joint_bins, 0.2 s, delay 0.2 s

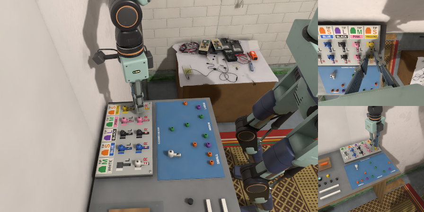R joints -12 47 6 91 -7 41 -3, 556 147 39, 0 -1 -100, 41 -91 1, 24. Torso joints 408. Base. Camera 416 611 514, 11 -69 -72, -99 -13 -4

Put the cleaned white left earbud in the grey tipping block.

110 120 124 140 133 124 158 44 128 128 128 128
